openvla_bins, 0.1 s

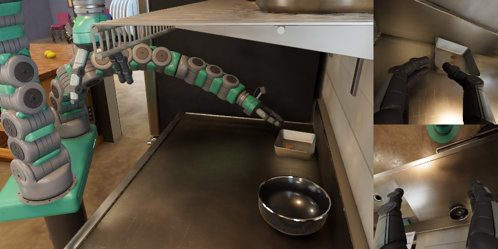R -183 -84 636, 4 91 42, 51 -38 77, 126, tips 0 -75 146, 12 74 147, -12 74 147. L 346 -7 1113, 76 59 -27, -41 12 -91, 25, tips 0 22 146, 12 -20 147, -12 -20 147. Camera 1448, -4 -91 -42

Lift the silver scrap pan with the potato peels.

128 128 128 128 128 128 255 128 128 128 128 128 128 128 128 128 137 134 125 128 128 128 52 128 128 128 128 128 128 128 128 128
